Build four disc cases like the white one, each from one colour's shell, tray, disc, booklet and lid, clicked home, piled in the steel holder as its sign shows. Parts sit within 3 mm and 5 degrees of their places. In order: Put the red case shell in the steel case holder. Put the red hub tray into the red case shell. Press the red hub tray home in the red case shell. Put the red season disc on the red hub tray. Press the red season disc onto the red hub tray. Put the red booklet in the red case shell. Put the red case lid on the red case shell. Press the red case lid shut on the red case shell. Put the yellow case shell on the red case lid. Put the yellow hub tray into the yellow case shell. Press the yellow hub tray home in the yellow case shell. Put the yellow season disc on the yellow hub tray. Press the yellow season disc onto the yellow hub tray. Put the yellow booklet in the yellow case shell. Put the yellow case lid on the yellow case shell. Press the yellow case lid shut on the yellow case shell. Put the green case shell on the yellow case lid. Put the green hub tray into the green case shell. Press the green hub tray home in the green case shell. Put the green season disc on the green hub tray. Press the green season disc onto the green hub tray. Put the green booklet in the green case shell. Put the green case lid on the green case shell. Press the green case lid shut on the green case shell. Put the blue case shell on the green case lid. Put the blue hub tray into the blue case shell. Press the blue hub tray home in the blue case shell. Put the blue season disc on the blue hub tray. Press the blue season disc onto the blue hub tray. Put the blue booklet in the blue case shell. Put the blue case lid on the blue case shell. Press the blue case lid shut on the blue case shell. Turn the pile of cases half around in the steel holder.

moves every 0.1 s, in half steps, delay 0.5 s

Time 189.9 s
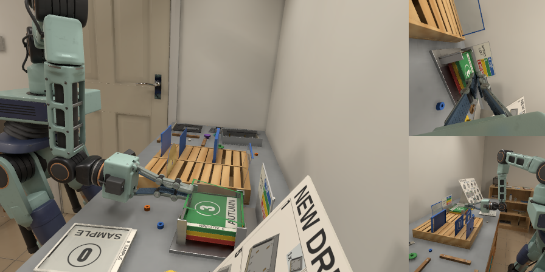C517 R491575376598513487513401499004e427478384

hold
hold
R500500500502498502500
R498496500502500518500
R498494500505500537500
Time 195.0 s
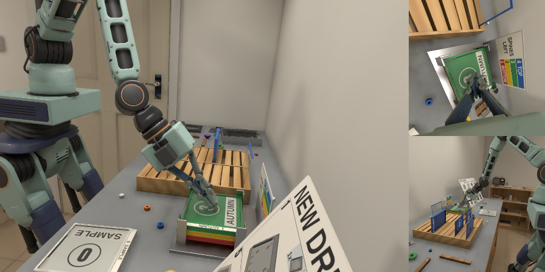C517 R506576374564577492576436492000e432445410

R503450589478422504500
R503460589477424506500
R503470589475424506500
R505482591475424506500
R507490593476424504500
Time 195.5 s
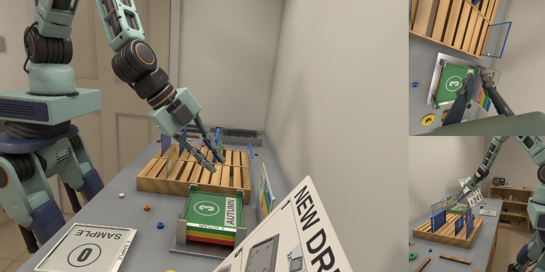C517 R507557390561578515564440548021e425434417

R507496593476426504500
R507500591474426503500
R509504589474426501500
R512506586474426501500
R510508581474428499500
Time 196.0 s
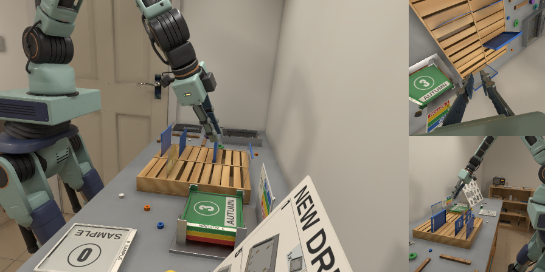C517 R508547414538586534514459590021e427429428

R510510579474428499500
R511510575474426499500
R512512567474426498500
R511514557476430498500
R508512537478440498500
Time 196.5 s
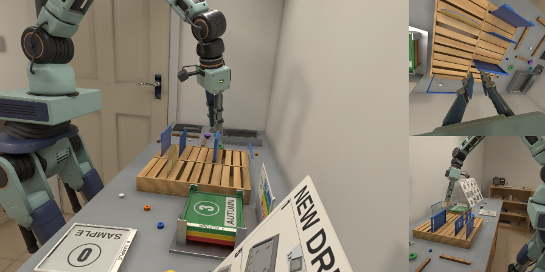C517 R510548438512595529450481584021e433431441

R506510523482452498500e509508535
R501506508490476499500
R500502502498494500500
hold
hold
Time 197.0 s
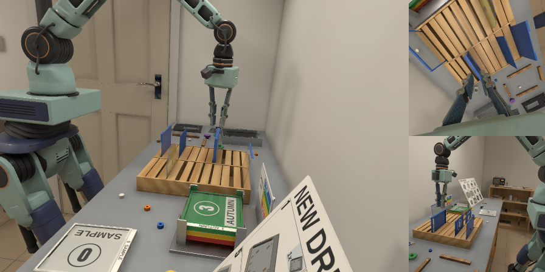C517 R513551457499600509406496534021e439434454

R502516500
R502530500
R502538500
R500538500
R500524500
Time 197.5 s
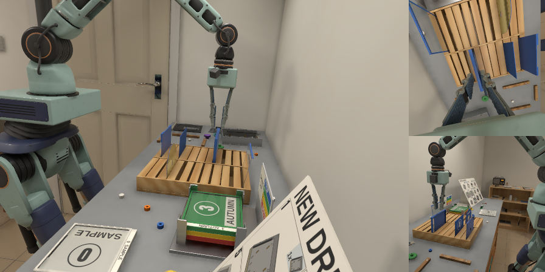C517 R514552460499600500401499513021e440435458

R498510500500500500479
hold
R500502500
hold
hold
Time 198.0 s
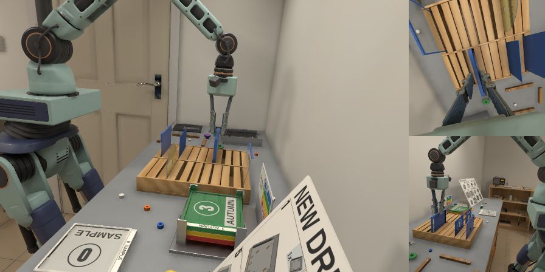C517 R514559460499600500401499513021e443438458

hold
hold
hold
R500466500
R500428498
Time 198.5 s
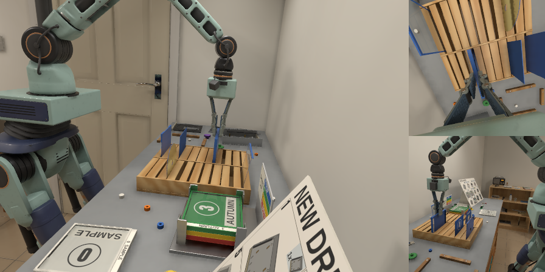C517 R514561460499600500401499513008e444439458

R500392498
R500374500
R500376498504510500500
R495396493512526501500
R488424481522550502500
R481452468532568503500
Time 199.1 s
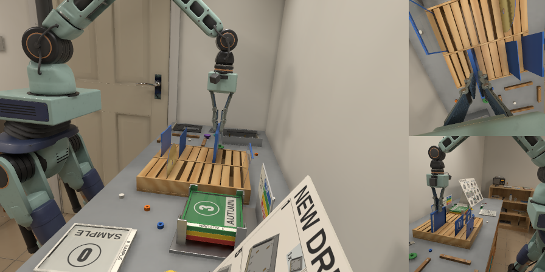C517 R514553460499600500401499513008e441436458

R472470453538576506500
R470476441539578508500e464480460
R468484437540576506500e465482463
R468492435542574506500
R471500429542572504500
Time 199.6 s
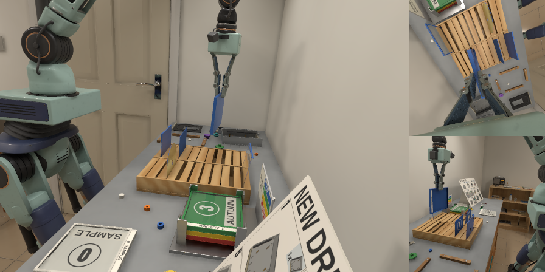C517 R514526459499600506404498527008e430426455

R475506425542572502500
R477510423542574500500
R480514420542572498500
R480518418543572496500
R482524414543572494500
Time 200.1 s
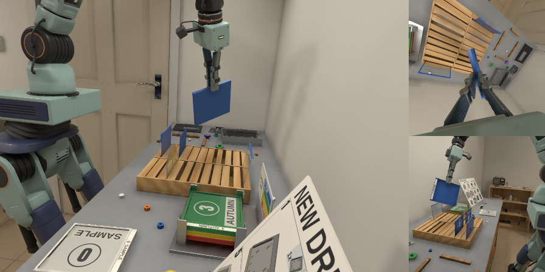C517 R505519443514590541451470582008e420421443

R485528410541574492500
R485532406541574490500
R486542400541574488500
R486550396540574486500e518536441
R488568398534570485500
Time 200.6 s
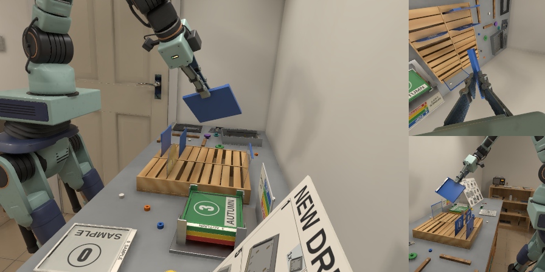C517 R499521424545572553504439579008e412420432

R487586402525566486500
R488606418517554488500
R492614441509540493500
R495608463502528496500
R499586486498516498500
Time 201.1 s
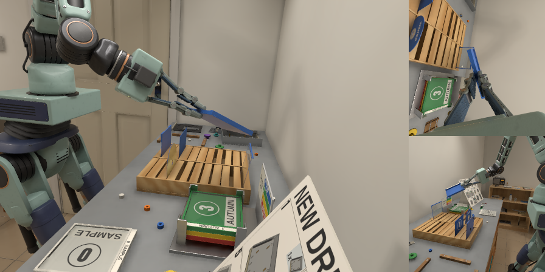C517 R494532395585545527539412526008e412426417

R502546498498508500500
R502514500
hold
hold
R502518502497500486500
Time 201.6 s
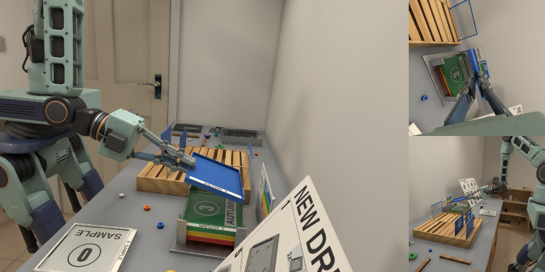C517 R490560375593535491535406496008e424448398

R500536502497500472500
R498544500496502476500
R496538500497500488500
R500526500
R504518500502500500510
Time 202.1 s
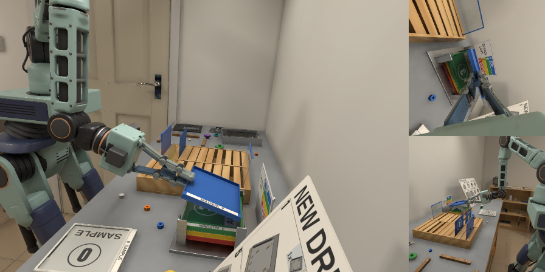C517 R490566375593535487535406496008e426454396

R504510500502500500508
R502502500500500500500
hold
R500498500500500504500
R500496500502500520500
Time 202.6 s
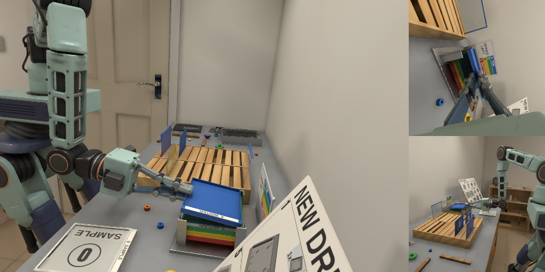C517 R490575375597520487520402498008e428473386

R498494500505500537500
R500494500505500549500
R504498496507500555500
R507498495507500557500
R508498497507500557500
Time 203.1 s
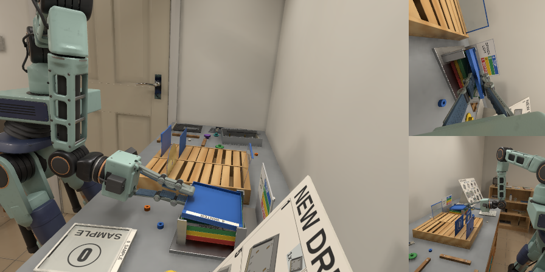C517 R491576375597521487521402498016e429474387

R508502499505500553500e483444547
R506504501506500547500
R500504500503500528500
R494506499
R490510503502500500500
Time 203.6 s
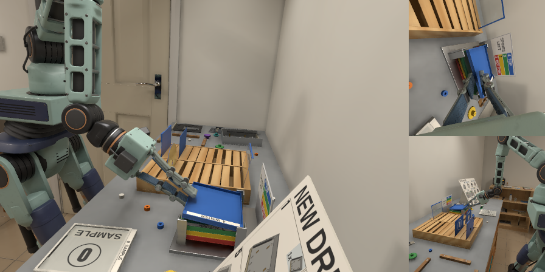C517 R492575374579561489560420493016e430448404

R488504503
R488482501
R498460500498500498500
R532464497499500488500
R561480494498500480500
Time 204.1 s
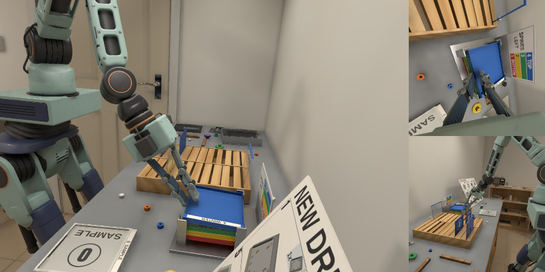C517 R492576375555583492583444490016e426439410

R549494493499500486500
R518498498499500494500
hold
hold
R497486508492482501500
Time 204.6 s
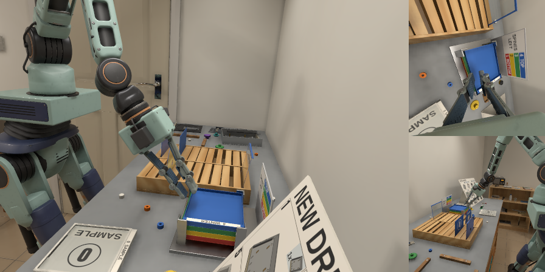C517 R493570375559581492580441490016e424437411

R492470519482462504500
R486456537471444505500
R482452557467432505500
R477450574467426507500
R472454584469426509500
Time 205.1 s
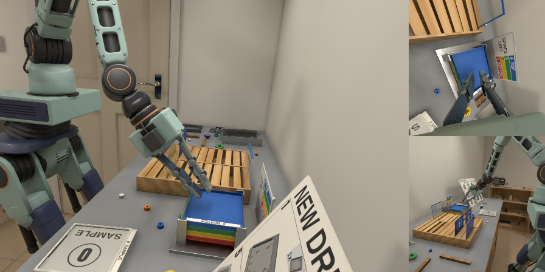C517 R499570374564576491576435491016e426439411

R469460591471426509500
R469466595471424509500
R468476597473424509500
R466486599475424512500
R466496603475422512500
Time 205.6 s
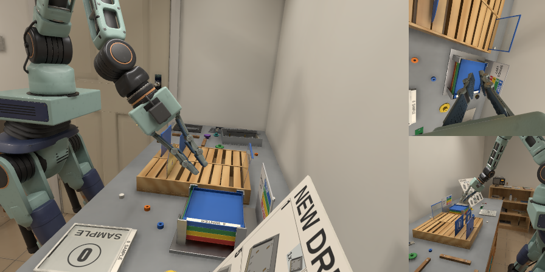C517 R495558386561579506568444546016e420430418

R466502605475422512500
R466504605475422512500
R466504603477424510500
R466504601479422510500
R466500597477422508500
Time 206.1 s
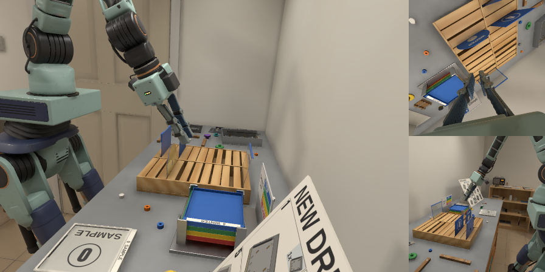C517 R487550412544587521521467592016e413420432

R467500595477424506500
R467502591477424506500
R472506580477424506500
R478508566480426504500
R483510547482436502500
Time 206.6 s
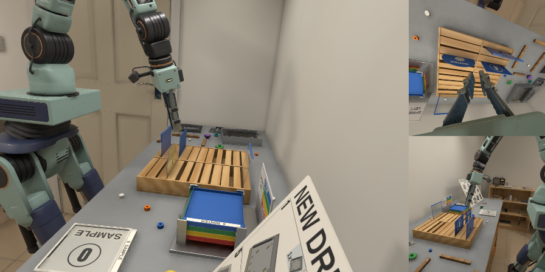C517 R477550440518596523453488587016e412417445

R490510525484452502500
R495506510490472501500
hold
R500500500
hold
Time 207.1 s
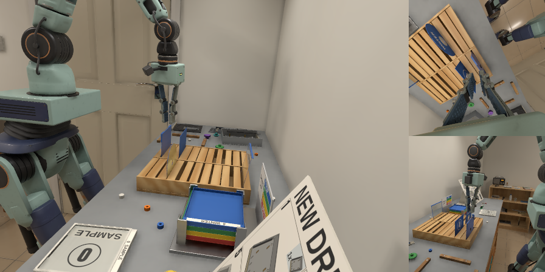C517 R470551461502600510409498542016e410416456

R500504500
R500516500
R500530500
R500536500
R500532500
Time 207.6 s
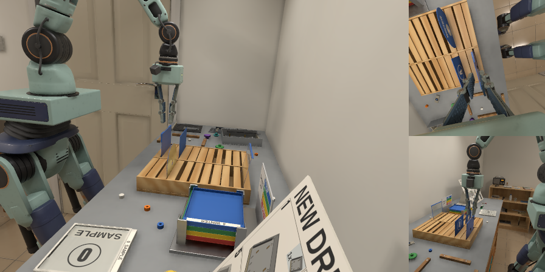C517 R468553466499600500401499512016e411416459

R500520502
R500508502500500500484
R498502500
hold
hold
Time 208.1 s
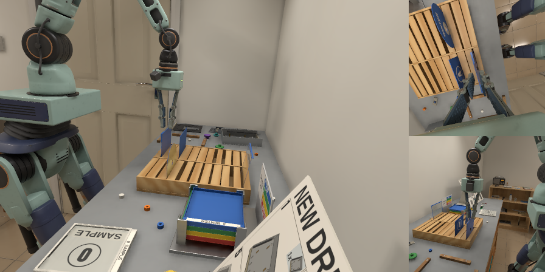C517 R468558466499600500401499513016e416418459

hold
hold
hold
hold
R500466500
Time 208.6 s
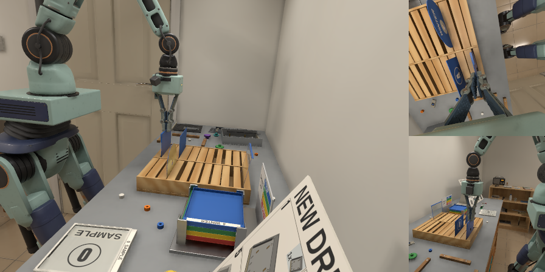C517 R468561466499600500401499513002e418419460

R502428500
R500394500
R500380498502502502500
R500380496506508505500
R501396492512520505500
R498430482525542510500
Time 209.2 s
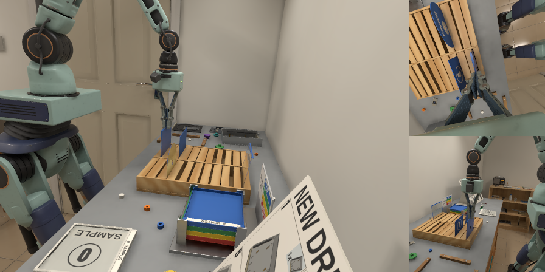C517 R468556466499600500401499513001e416418459

R495462467539562514500
R498482454545570514500
R500488442545570512500
R504494434545570508500
R509500429546570506500
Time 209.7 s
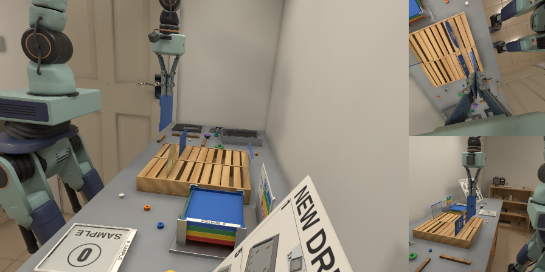C517 R468527465497600507403496523001e396411457

R515506423546572504500
R522510420544572500500
R524516414542572498500
R527518410542572498500e540526442
R531520409543572496500
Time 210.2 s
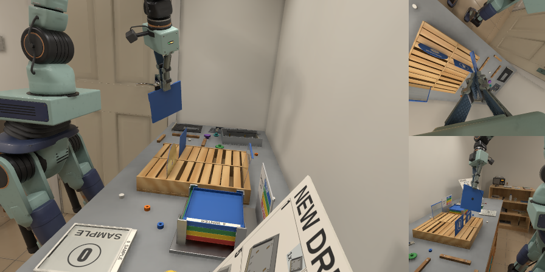C517 R468522451506587548437466570001e397412450

R533522407541572494500
R534524401543572492500
R536528397543572490500
R538534395543572490500
R536542395541572488500
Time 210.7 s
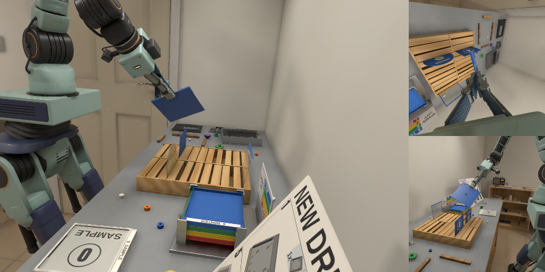C517 R475526427546563563489434574001e407417435

R534560397535570489500
R532578403531564493500
R530598420524558496500
R526610442518550502500
R517600468512534505500
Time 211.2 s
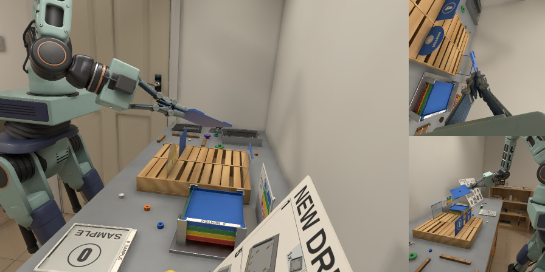C517 R484534399586535536522409536001e416429415

R511582487507522507500
R506546499504512504500
hold
hold
hold
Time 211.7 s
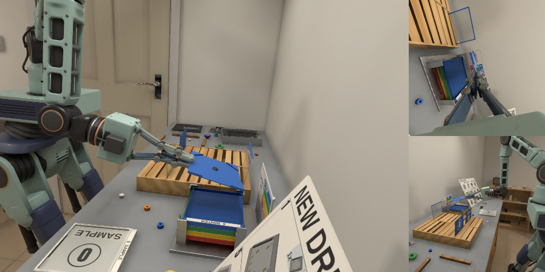C517 R491559377596528493528404501001e425450397

hold
hold
R502508500502500496500
R504516500505500492500
R502524500505500492500
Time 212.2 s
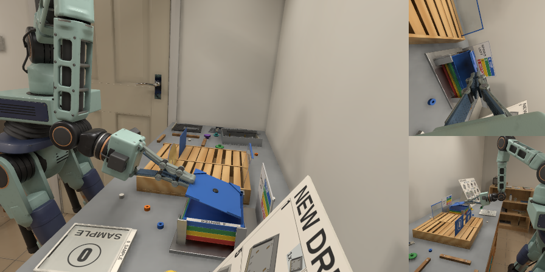C517 R491567376594530487530405496001e429458395

R500526500505502494500
R500518498
R500508496
R500506498498498500500
R502508500494498501500
R502506500494498501500
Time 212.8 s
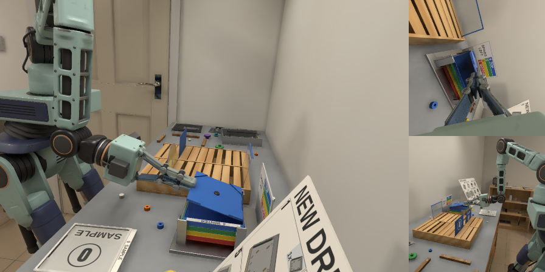C517 R492570376595527488526404494001e430463392

R502502500496500500510
R502502500498500500508
hold
R500500500
R498498500500500502500
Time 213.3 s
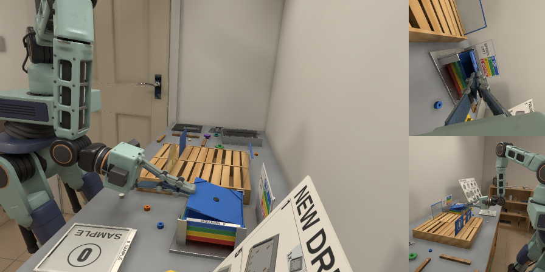C517 R492573375596526488525403495001e430468391

R498498500502500516500
R500498500503500532500
R502496500504502543500
R504496498505502549500
R504496496505500551500
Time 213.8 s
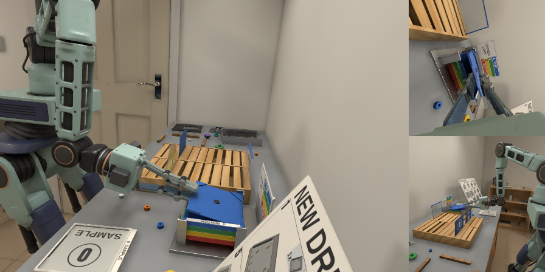C517 R493574376596526488526403497014e431468391

R506496499505500551500
R504502500506500547500
R504504500506500541500
R500506500504500524500
R494506499
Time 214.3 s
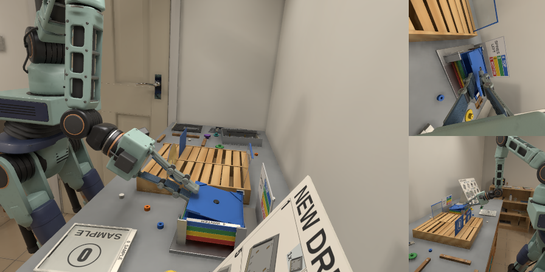C517 R493573375584553488553415493014e431450403

R490508503
R488504503
R492490501
R500478500500500498486
R530478497499500492500
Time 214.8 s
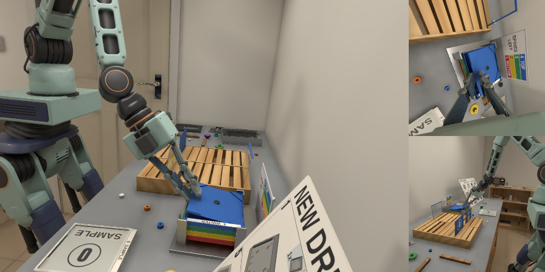C517 R494573375558581492580441490014e428439413

R559484494499500488500
R547492496499500490500
R516496498
hold
R498500500500500500500
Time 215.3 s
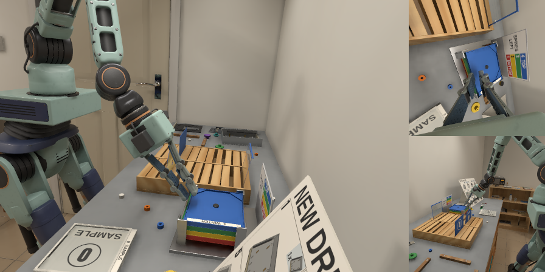C517 R492572376559581492580441490013e427437414

hold
hold
hold
R515524495
R527546495
